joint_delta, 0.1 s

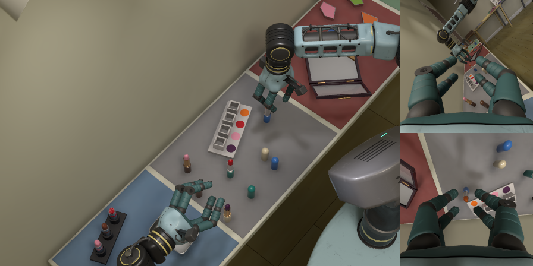R joints 94 59 -97 99 92 -86 -46, 489 -282 905, 0 0 -100, 8 100 0, 28, tips 19 -22 131, 19 22 131, -19 22 131, -19 -22 131. L joints 75 71 -97 117 3 44 110, 396 69 1009, 0 -100 0, -70 0 -72, 32, tips 19 24 131, 19 -24 131, -19 -24 131, -19 24 131. Torso joints 650. Base. Camera -62 527 2288, 38 -37 -85, -74 -67 -4

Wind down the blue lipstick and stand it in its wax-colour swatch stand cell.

R488500496500491514501501t500500500i500500500m500500500r500500500 L498500501498504503501501t500501500i500500500m500500500r500500500 B500500500
